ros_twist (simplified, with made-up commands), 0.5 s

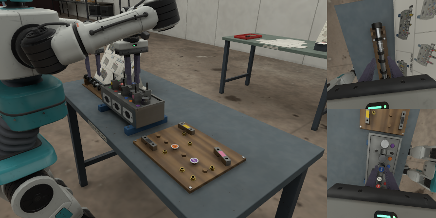R 428 -92 168, -1 -1 -100, -99 15 0, 26. L 494 346 85, 0 0 -100, 99 -15 0, 45. Base. Camera -178 -865 504, 65 63 -43, 70 -71 1

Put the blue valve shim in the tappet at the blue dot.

right_twist: {linear: {x: -0.001, y: 0.004, z: -0.042}, angular: {x: 0.00, y: 0.00, z: 0.00}}
right_gripper: {position: 0.000}
left_twist: {linear: {x: 0.000, y: 0.000, z: 0.000}, angular: {x: 0.00, y: 0.00, z: 0.00}}
left_gripper: {position: 0.045}
cmd_vel: {linear: {x: 0.000, y: 0.000}, angular: {z: 0.000}}
